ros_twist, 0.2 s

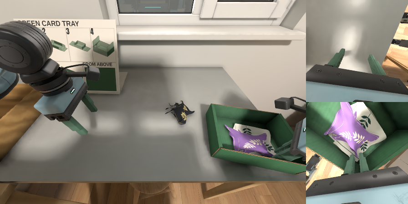R 361 -354 814, 0 0 -100, 68 -73 0, 14. L 448 194 863, 0 -14 -99, -100 0 0, 72. Base. Head 0 46. Camera 243 0 1146, 70 0 -72, 0 -100 0

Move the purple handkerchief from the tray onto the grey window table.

right_twist: {linear: {x: 0.002, y: -0.001, z: 0.076}, angular: {x: 0.00, y: 0.00, z: 0.04}}
right_gripper: {position: 0.017}
left_twist: {linear: {x: 0.000, y: 0.000, z: 0.000}, angular: {x: 0.00, y: 0.00, z: 0.00}}
left_gripper: {position: 0.072}
cmd_vel: {linear: {x: 0.000, y: 0.000}, angular: {z: 0.00}}
head: {pan: 0.00, tilt: 0.00}
